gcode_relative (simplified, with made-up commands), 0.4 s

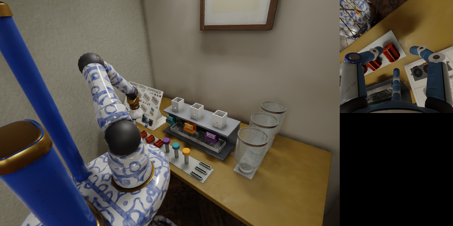R 391 347 79, 0 0 -100, 91 42 0, 68, tips 0 -42 147, 36 21 147, -36 21 147. Base. Camera -167 -394 716, 65 55 -52, 60 -79 -8

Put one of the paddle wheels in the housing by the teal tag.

G91 G1 X-0.2 Y-0.9 Z-4.7 A0.0 B0.0 C0.0 S65.9
M100 (thumb) 0.0 2.3 -0.3
M100 (index) -2.4 -1.4 0.0
M100 (middle) 2.9 -2.0 0.0
